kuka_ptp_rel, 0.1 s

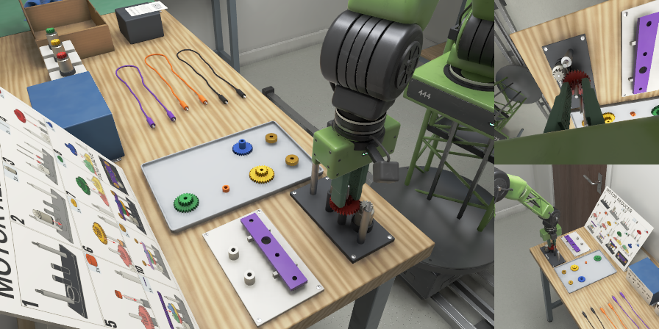R joints -12 30 115 0 34 -70, 734 138 58, 0 0 -100, 99 -15 0, 20. Torso joints 552. Camera 1102 401 514, -44 -62 -66, -80 60 -4

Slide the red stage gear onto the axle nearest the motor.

GRIP(34.5)
